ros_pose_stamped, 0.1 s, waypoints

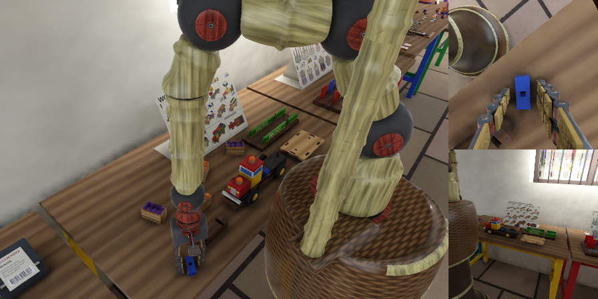R 249 323 28, 0 0 -100, 32 95 0, 46. Base. Camera -237 570 871, 64 -46 -62, -55 -83 4
pose: {position: {x: 0.2487, y: 0.3227, z: 0.0281}, orientation: {x: 0.161, y: 0.987, z: 0.002, w: 0.000}}
gripper: {position: 0.0461}
base: {forward: 0.0000, left: 0.0000, turn_left: 0.000}

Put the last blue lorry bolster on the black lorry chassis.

pose: {position: {x: 0.2485, y: 0.3233, z: 0.0246}, orientation: {x: 0.161, y: 0.987, z: 0.003, w: 0.001}}
gripper: {position: 0.0151}
base: {forward: 0.0001, left: 0.0007, turn_left: 0.000}
